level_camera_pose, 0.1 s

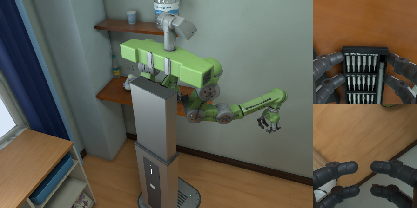R 631 1008 1016, 0 100 0, -49 0 87, 15, tips 18 -16 130, 18 15 130, -18 15 130, -18 -15 131. L 95 1158 1557, 0 100 0, -99 0 15, 59, tips 18 37 147, 18 -38 147, -18 -38 146, -18 38 146. Base. Camera 2093, -3 61 79, 100 4 0
R658752504500600500451500587015t500500500i500500500m500500500r500500500 L524789639500600500401500515059t500500500i500500500m500500500r500500500 B500500500

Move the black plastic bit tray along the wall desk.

Rt500501500 L524787639500600500401500516045t500483497i500524495m500524495r500476495
